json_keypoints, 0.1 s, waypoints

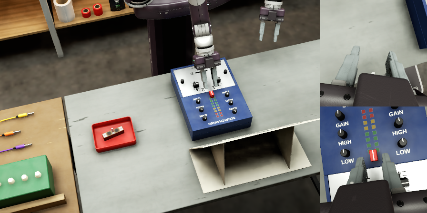R 475 -9 130, 57 0 -82, -1 -100 -1, 29. L 334 286 159, 52 -24 -82, -42 -91 0, 47. Base. Camera 1487 -418 1492, -57 11 -81, 25 97 -4
{"right": {"points": [406.7, -9.0, 228.0, 475.5, 15.7, 129.7, 475.2, -33.4, 129.4]}, "left": {"points": [271.3, 314.6, 257.7, 319.5, 255.9, 159.1, 347.6, 316.3, 159.4]}, "base": [0.0, 0.0, 0.000]}

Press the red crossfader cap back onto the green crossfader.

{"right": {"points": [405.4, -7.3, 226.1, 475.5, 17.1, 128.7, 475.4, -32.0, 128.7]}, "left": {"points": [270.0, 315.6, 257.8, 318.3, 256.8, 159.2, 346.4, 317.3, 159.5]}, "base": [-0.2, 0.7, 0.001]}
